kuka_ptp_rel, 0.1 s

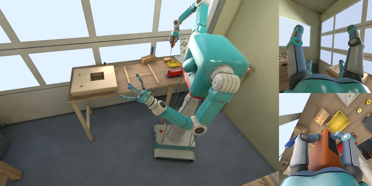R joints 17 136 -77 106 -39 40 33, 141 -680 273, 3 -2 -100, -24 97 -3, 35, tips 0 -24 122, 25 0 121, 0 25 121, -23 0 122. L joints 5 11 3 117 -81 10 -121, 515 279 419, 83 -24 51, -55 -52 65, 126, tips 0 73 123, 73 0 123, 0 -73 123, -73 0 123. Torso joints 616. Base. Camera 435 825 910, 3 -71 -70, -100 -7 3

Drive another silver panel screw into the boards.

R: PTP_REL {A1 -0.04, A2 -0.03, A3 0.07, A4 -0.03, A5 -0.03, A6 0.02, A7 0.05}
R: GRIP(20.0)
L: PTP_REL {A1 0.04, A2 -0.02, A3 0.01, A4 -0.06, A5 0.01, A6 0.02, A7 -0.03}
SET_base({forward 0.4, left 0.0, turn_left -0.01})
